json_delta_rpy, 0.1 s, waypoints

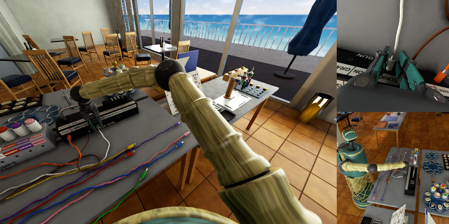R 762 291 882, -1 0 -100, -41 91 0, 26. Base. Camera 135 -19 1427, 76 -18 -62, -22 -97 0

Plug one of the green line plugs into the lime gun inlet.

{"arm": {"position": {"x": -7.3, "y": -5.1, "z": 13.4}, "rotation": {"roll": 0.1, "pitch": 0.0, "yaw": 0.1}}, "base": {"forward": 0.2, "left": 0.0, "turn_left": 0.0}}
